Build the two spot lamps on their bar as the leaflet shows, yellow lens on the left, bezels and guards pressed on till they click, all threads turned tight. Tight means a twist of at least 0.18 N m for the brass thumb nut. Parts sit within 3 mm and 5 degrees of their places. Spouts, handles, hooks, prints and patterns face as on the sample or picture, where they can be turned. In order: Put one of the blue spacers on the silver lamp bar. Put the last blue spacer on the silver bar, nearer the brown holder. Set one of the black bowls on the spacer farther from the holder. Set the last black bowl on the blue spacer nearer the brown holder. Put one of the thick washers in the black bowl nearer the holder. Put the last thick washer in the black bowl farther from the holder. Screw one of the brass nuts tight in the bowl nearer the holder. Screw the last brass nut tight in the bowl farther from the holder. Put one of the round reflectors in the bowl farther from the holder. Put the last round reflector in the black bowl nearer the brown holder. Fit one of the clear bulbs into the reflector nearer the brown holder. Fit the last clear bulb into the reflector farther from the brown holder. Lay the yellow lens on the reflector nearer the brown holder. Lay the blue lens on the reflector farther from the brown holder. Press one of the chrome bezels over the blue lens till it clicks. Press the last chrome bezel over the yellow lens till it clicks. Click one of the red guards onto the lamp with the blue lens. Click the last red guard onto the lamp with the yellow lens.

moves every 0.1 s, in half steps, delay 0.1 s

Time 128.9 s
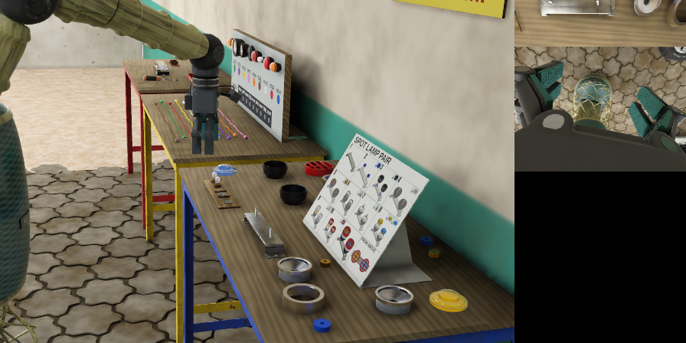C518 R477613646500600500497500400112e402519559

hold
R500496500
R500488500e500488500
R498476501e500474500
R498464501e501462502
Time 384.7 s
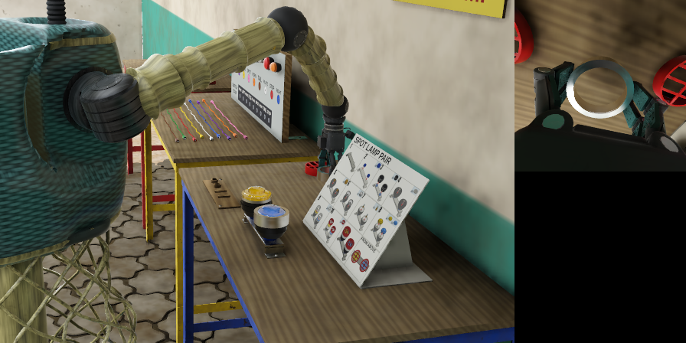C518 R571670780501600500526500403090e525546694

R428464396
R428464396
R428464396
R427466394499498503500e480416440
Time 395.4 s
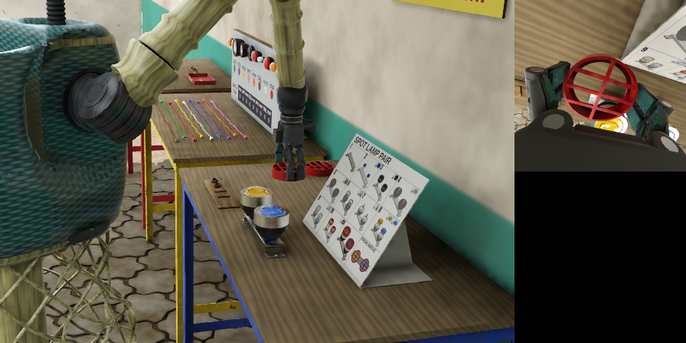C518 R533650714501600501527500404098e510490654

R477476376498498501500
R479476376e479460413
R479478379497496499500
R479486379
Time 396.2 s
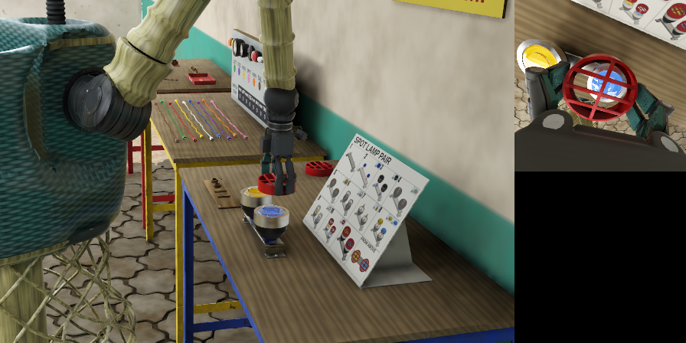C518 R523644664500600501529501404098e502476622

R498534492
R499516498
R499504498
hold
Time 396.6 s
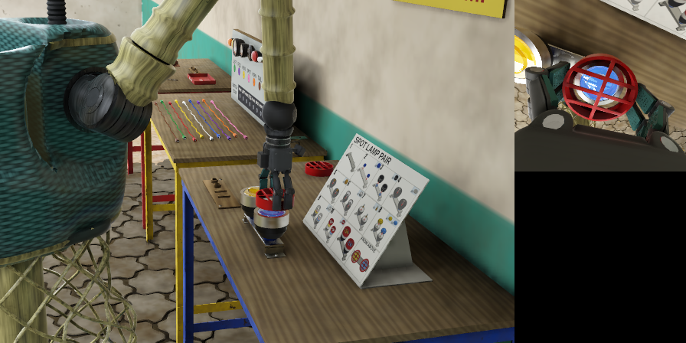C518 R523652660500600500529500404098e505479630

hold
hold
hold
R492510498500498500500
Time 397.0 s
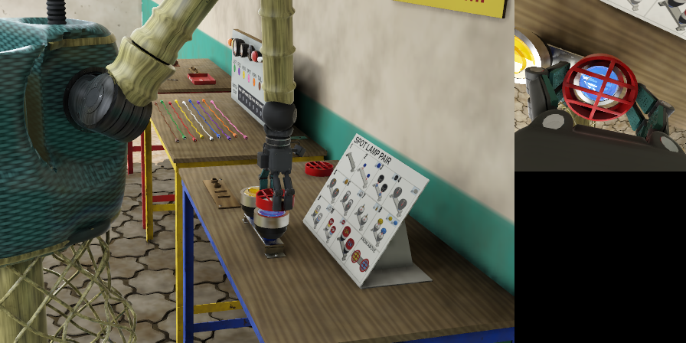C518 R523652660500600500529500404098e505479630

R486522496
R489528497
R496524500
R497520499
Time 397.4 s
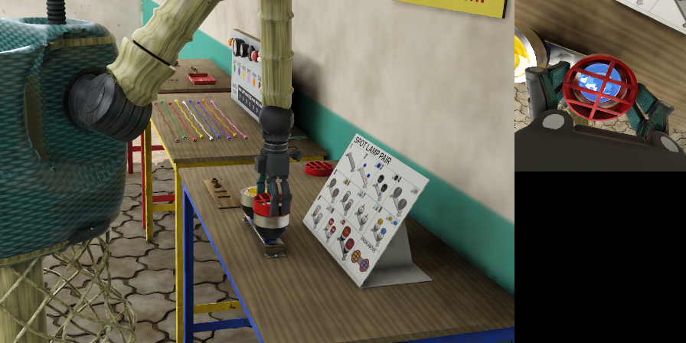C518 R521656659500600500530500405098e506481637

R499516498
R498514501
R498520501
R498524501
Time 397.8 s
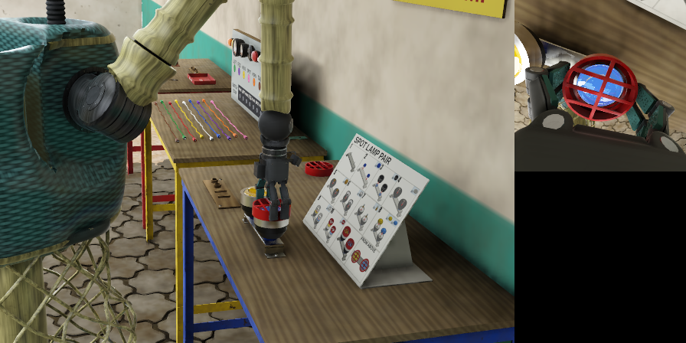C518 R521659659501600500530499405098e507483641

R498528501
R498530501501500502500
hold
R500518500
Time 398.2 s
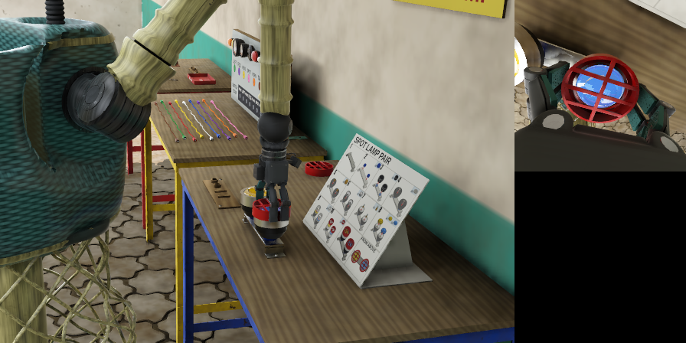C518 R521660659501600500530500405099e508484643

hold
hold
R500510500
R500504500
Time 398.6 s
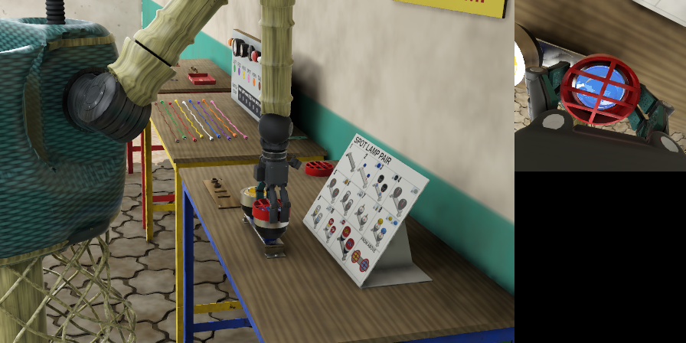C518 R521660659501600500530500405098e508484643

R500500500
R500498500
R500496500
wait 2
R500500500500500500500
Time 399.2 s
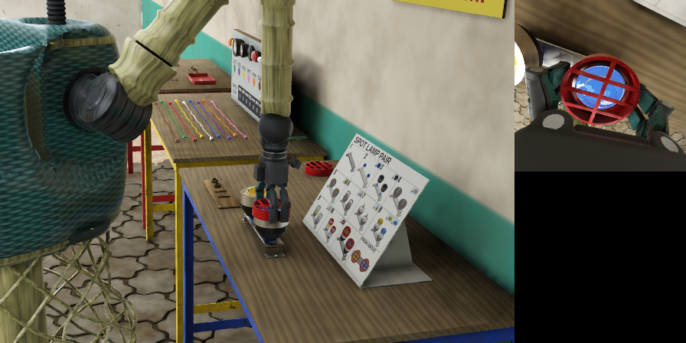C518 R521660659500600500530500405098e508484643

hold
hold
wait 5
R500500500500500500514
hold
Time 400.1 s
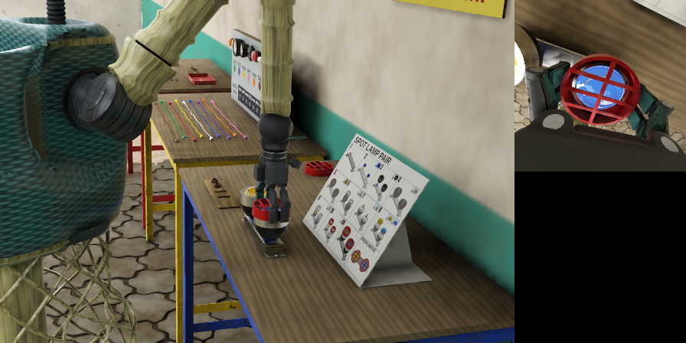C518 R521660659500600500530500405098e508484644

hold
hold
R498496501
R498482501
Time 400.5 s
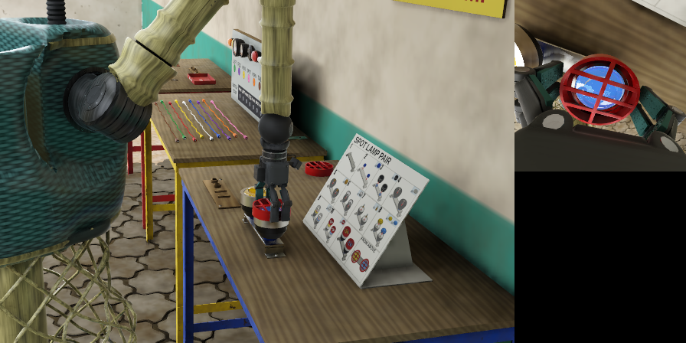C518 R521661659500600500530500405112e508484643

R500468500500498500500
R499456498
R500454500
R498464501
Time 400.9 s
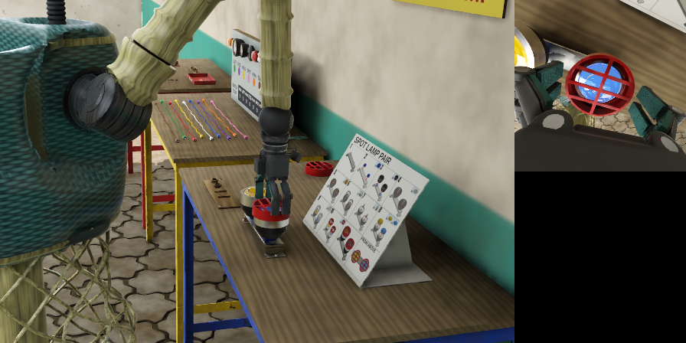C518 R521654659500600500531500405112e505480635

R499478503
R501490502
hold
hold
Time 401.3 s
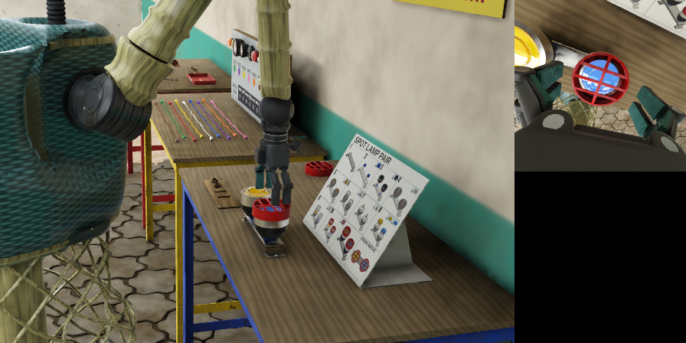C518 R521649659500600500531500405112e502477628

hold
B500500502
B500500512
B500500530
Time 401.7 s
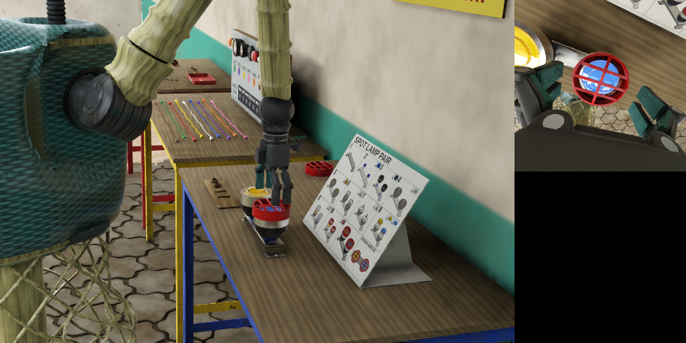C518 R521649660500600500531500405112e502477628

R497498504 B500500547
R497498506 B500500556
B500500555
R500500500 B500500546
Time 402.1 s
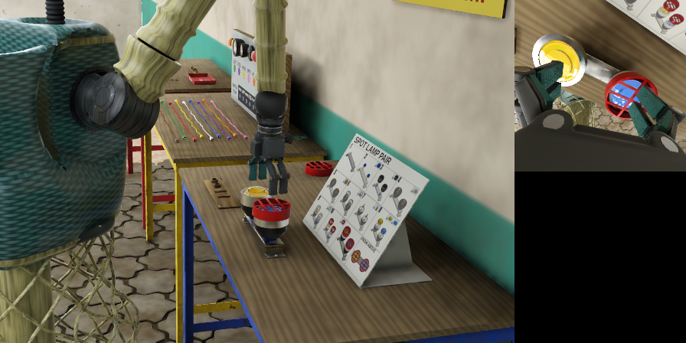C518 R517649680500600500544500410112e503476643

B500500529
R501500497
R500500496
hold
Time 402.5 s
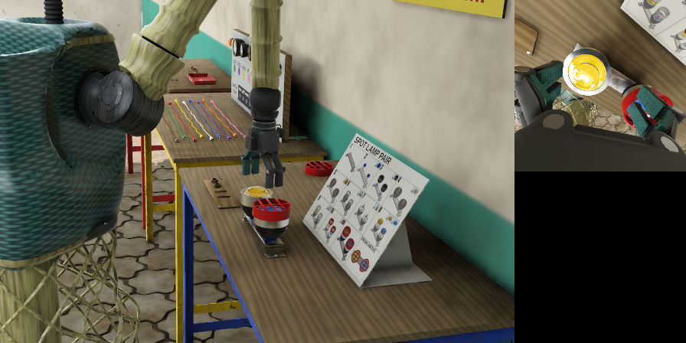C518 R514649690500600500550500414112e502477655

hold
hold
R504490516
R513484536
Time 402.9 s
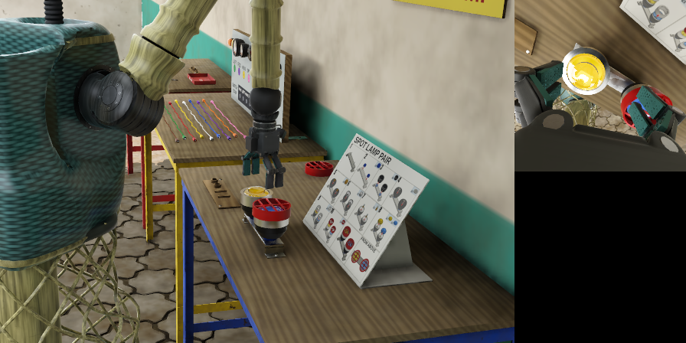C518 R515649689500600500550500414112e502477655

R525492566500502500500
R535504592500504500500
R541514610500506500500e533538548
R542518616500506500500e536546556
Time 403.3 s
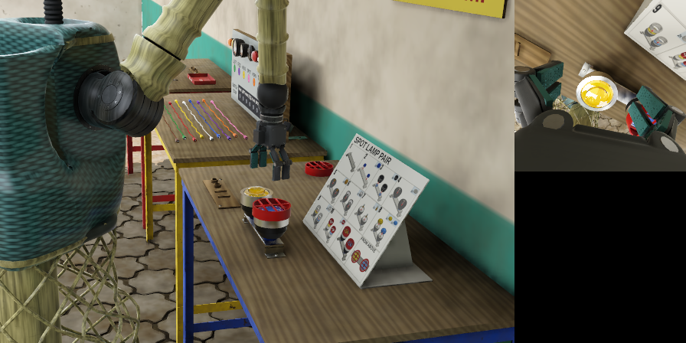C518 R521648705500600499549499413112e505479657

R544520617502506499500e533548559
R545520619502506499500e529550561
R544520620502506499500e528552562
R544520620502506499500e525554562
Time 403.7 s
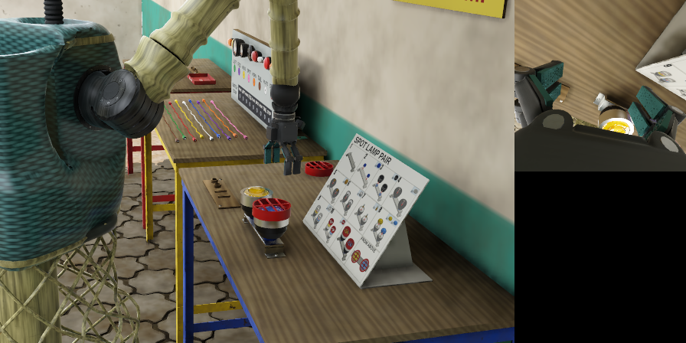C518 R530652730500600499545499411112e513490670

R545520619502506499500e522558564
R545520619502506499500e519560563
R545520619502506499500e517564564
R545520619502504499500e513566564
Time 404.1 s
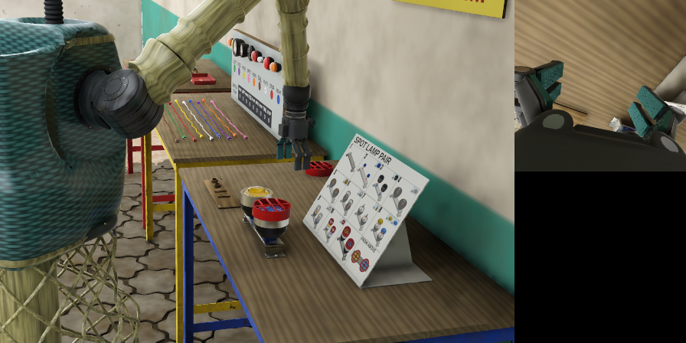C518 R540656756500600499541499409112e518502684

R545520619502504499500e509570566
R545520619502506499500e506574565
R545520619501506497500e505580566
R545520619503506496500
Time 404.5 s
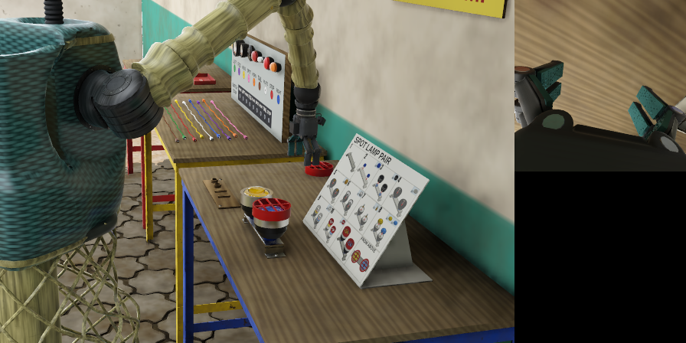C518 R549660782499600499537499407112e521518698

R545520619503506498500
R545520619502506499500
R546522616502506499500
R543522611501506497500
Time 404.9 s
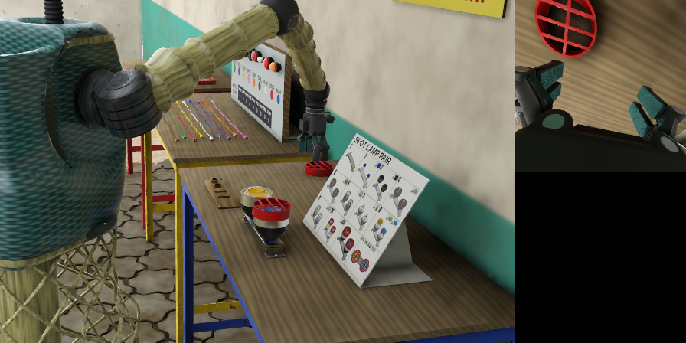C518 R559664807499600499533499406112e520538713

R537524596503504496500
R530524579503504496500
R522524552
R512524530
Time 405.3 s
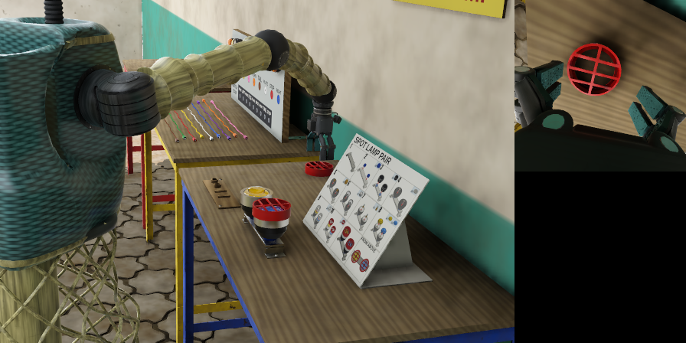C518 R566669826499600499530499405112e515564726

R507516512
hold
hold
hold
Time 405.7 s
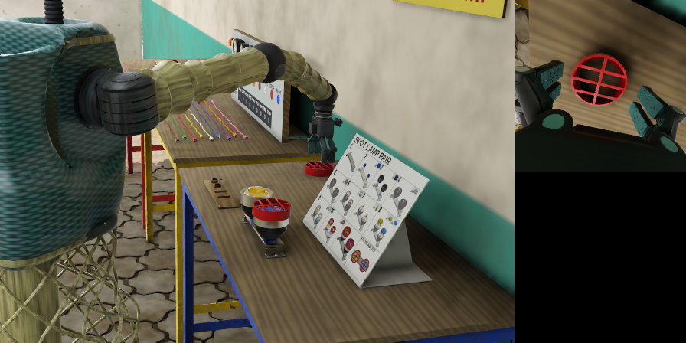C518 R567672828500600500530500405112e513574729

R497514499
R496528500
R496540500
R497542502
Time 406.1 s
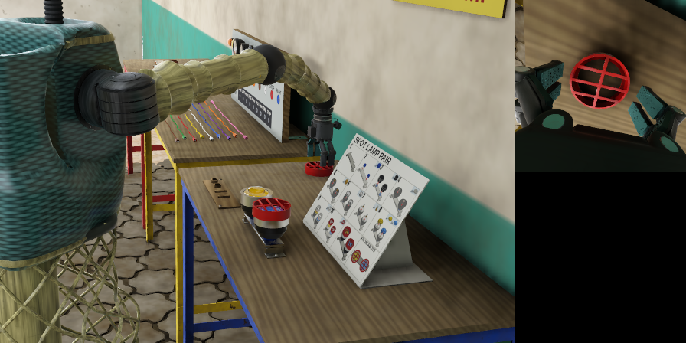C518 R567676828500600500530500405112e513575729

R498536501
R500522500
R499510498
hold
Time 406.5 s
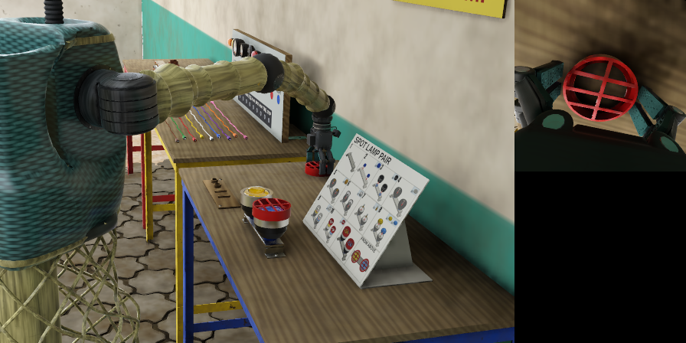C518 R566683828500600500530500405112e512582730

hold
R500500500500500500477
hold
hold
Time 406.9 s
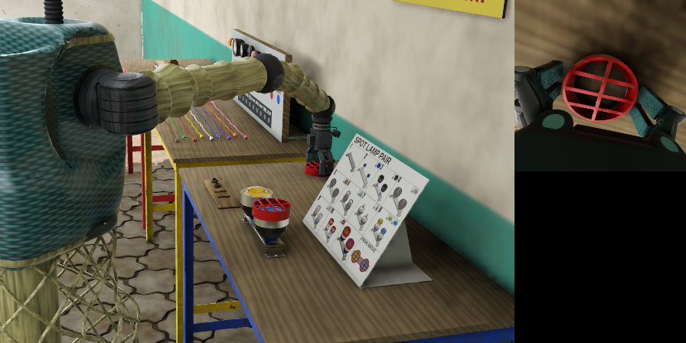C518 R566683828500600500530500405109e512582730

hold
hold
hold
R497480495e511474491
R492460486
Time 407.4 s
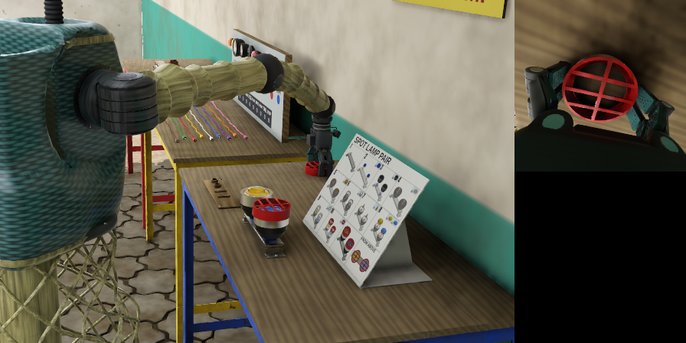C518 R566683828500600500530500405098e512582730

R484446463
R471448439
R464454419
R460464403499502503500
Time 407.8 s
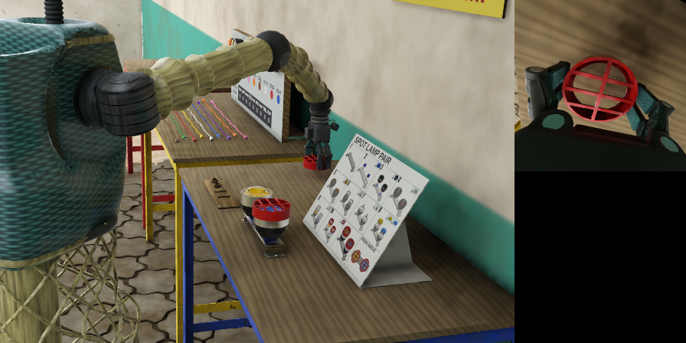C518 R563674821501600500530500405098e517561724

R456472392
R452472385e512388434
R451472383498502501500e506396433
R451472383
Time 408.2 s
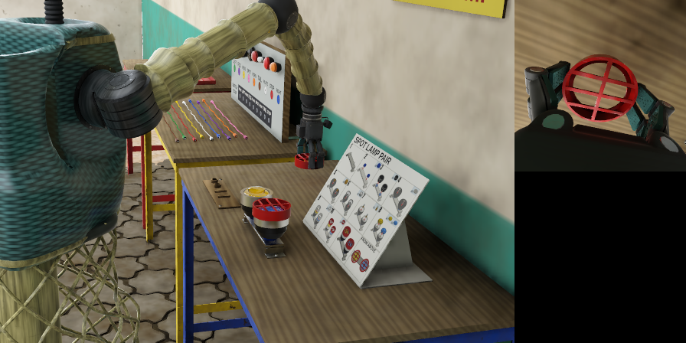C518 R554667799501600501529501404098e519534711

R450472381
R450472381497502502500
R450472381e490424437
R453474382498502501500
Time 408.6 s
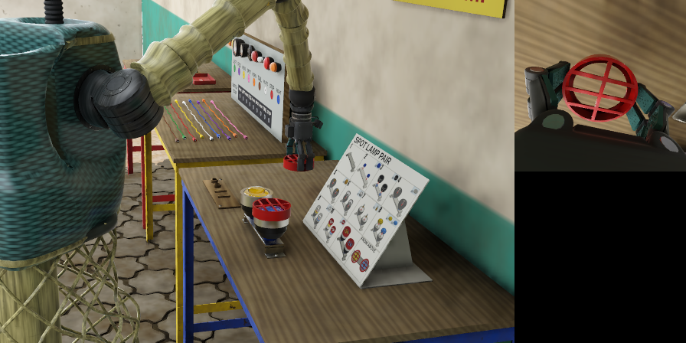C518 R544662774501600501527501404098e517514698

R455474381
R453474382498502501500
R451474383497504502500
R453474382e477442437
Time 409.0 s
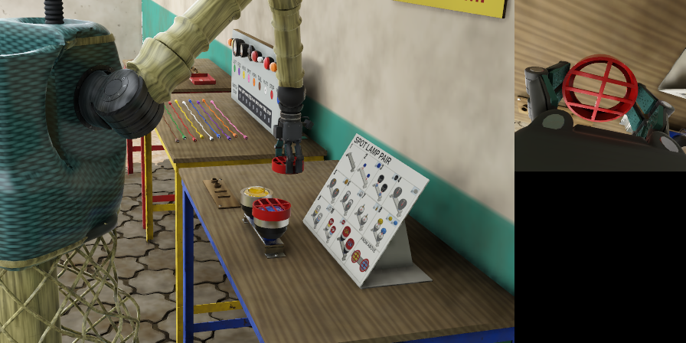C518 R534656749501600501526501403098e512498685

R453474382498502501500
R453474382
R454474384498502501500
R455476386
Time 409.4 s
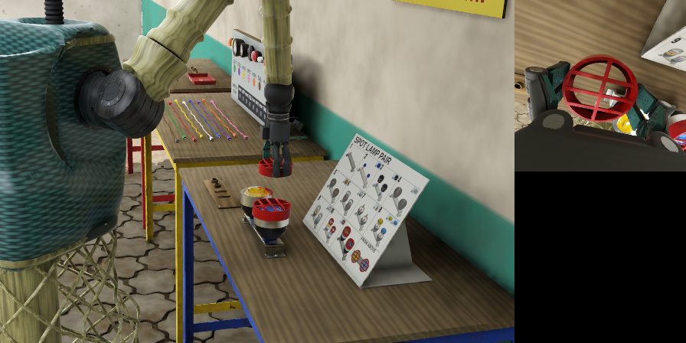C518 R524650723500600501524501403098e506485672

R457486394498502501500
R466502409e483478473
R476516436
R488524466
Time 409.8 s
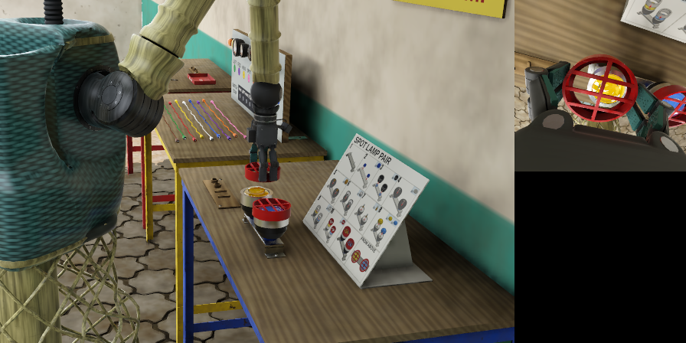C518 R514648701500600502523502403098e500477662

R495522487
R498512497
hold
hold
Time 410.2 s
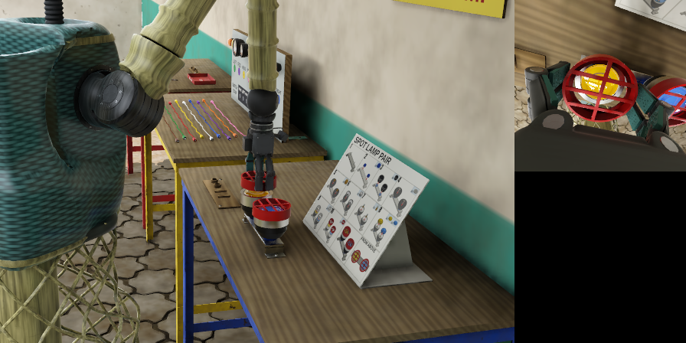C518 R513652696500600500523500403098e500478665

R495512498498502501500
R490526499
R493530499
R497524499
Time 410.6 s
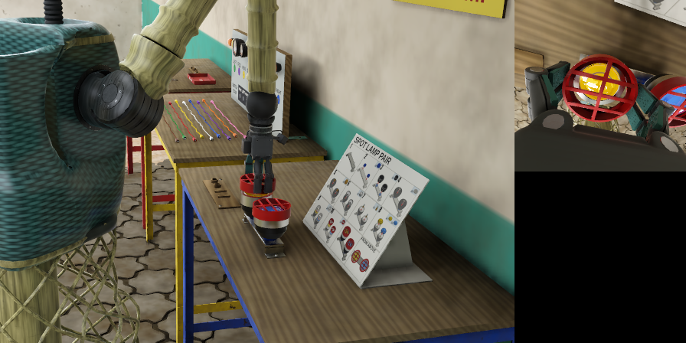C518 R512653696500600500522500402098e500480669

R499520498
R499516498
R498514501
R498520501
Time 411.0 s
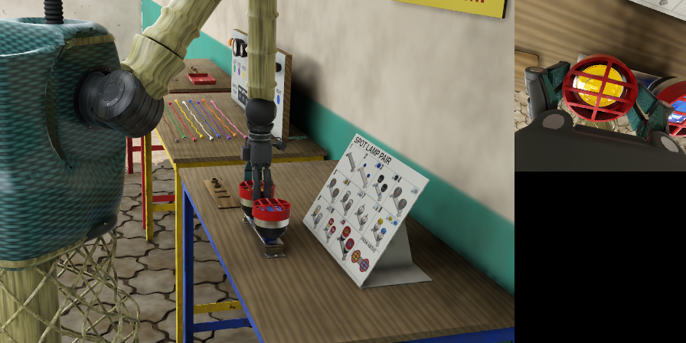C518 R511659696500600499522499402098e501483675

R499526498
R499530498
R497528499
hold
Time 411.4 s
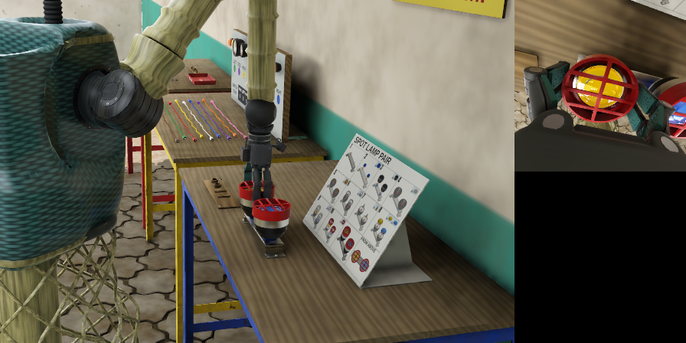C518 R511660696500600500522500403099e502484676

R500518500
hold
R500516500
R500510500
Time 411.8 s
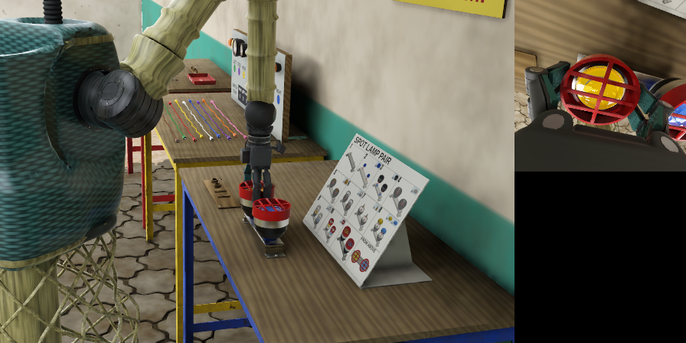C518 R511661696500600500523500403098e502485677

R500504500
R500500500
R500496500
hold
